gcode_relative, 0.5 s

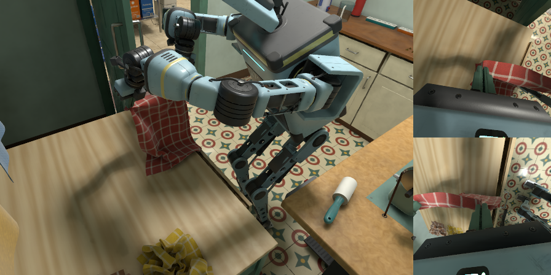R 439 -87 418, 27 10 -96, -81 -52 -28, 2. L 628 0 421, 22 -35 -91, -91 -41 -6, 2. Base. Camera 660 801 974, -28 -68 -68, -94 34 4

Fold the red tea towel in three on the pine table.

T1 G91 G1 X9.0 Y-20.2 Z-25.3 A-1.8 B0.5 C-0.3 S0.0
T2 G91 G1 X10.2 Y-20.2 Z-25.4 A0.8 B1.3 C0.4 S0.0
